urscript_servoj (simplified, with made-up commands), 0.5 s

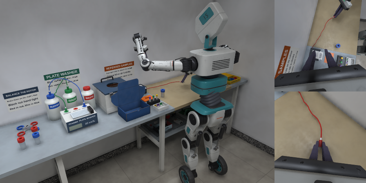R joints 91 35 -114 97 -103 43 24, 538 -88 62, 30 31 -90, 71 -70 0, 14. L joints 82 53 -39 74 87 -115 141, 525 373 360, 19 -33 -93, -87 -50 0, 40. Torso joints 396. Base. Camera -1160 1104 857, 85 -32 -41, -37 -93 -4
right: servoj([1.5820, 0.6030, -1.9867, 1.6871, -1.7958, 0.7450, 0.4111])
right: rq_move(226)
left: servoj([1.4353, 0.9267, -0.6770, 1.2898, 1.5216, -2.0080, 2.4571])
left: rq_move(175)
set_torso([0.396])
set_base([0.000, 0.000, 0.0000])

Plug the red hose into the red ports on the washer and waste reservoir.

right: servoj([1.5934, 0.9160, -1.9878, 1.7543, -1.4529, 0.7634, -0.4024])
right: rq_move(255)
left: servoj([1.4399, 0.9244, -0.6774, 1.2968, 1.5213, -2.0122, 2.4660])
set_torso([0.395])
set_base([0.000, 0.000, 0.0014])
